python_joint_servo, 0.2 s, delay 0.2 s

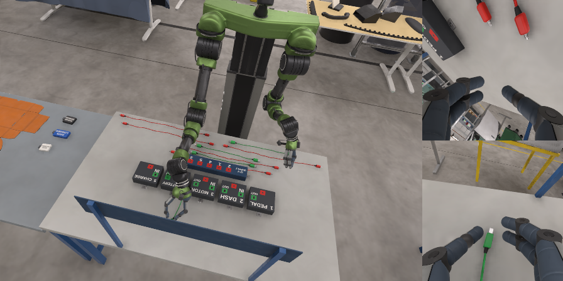R joints 0 31 68 33 -61 57, 824 -200 75, 77 -19 -61, 0 -95 30, 26, tips 0 -22 145, 12 21 146, -12 21 147. L joints 13 -21 141 -27 -105 -44, 400 342 97, 68 15 -72, -66 56 -51, 25, tips 0 22 146, 12 -20 146, -12 -20 146. Torso joints 637. Base. Camera 1244 -17 1203, -63 -7 -78, -21 97 8
right.servo_j([0.009, 0.541, 1.183, 0.573, -1.067, 0.998])
right.gripper.move(0.026)
right.move_thumb(0.000, -0.022, 0.145)
right.move_index(0.012, 0.021, 0.146)
right.move_middle(-0.012, 0.021, 0.147)
left.servo_j([0.224, -0.364, 2.458, -0.472, -1.832, -0.766])
left.gripper.move(0.025)
left.move_thumb(0.000, 0.022, 0.146)
left.move_index(0.012, -0.020, 0.146)
left.move_middle(-0.012, -0.020, 0.146)
torso.move(0.637)
base.move(0.000, 0.000, 0.000)

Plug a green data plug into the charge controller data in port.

right.servo_j([0.005, 0.525, 1.168, 0.578, -1.018, 0.976])
right.move_thumb(0.000, -0.021, 0.145)
right.move_index(0.012, 0.020, 0.147)
left.move_thumb(0.000, 0.022, 0.145)
left.move_index(0.012, -0.021, 0.146)
left.move_middle(-0.012, -0.021, 0.146)
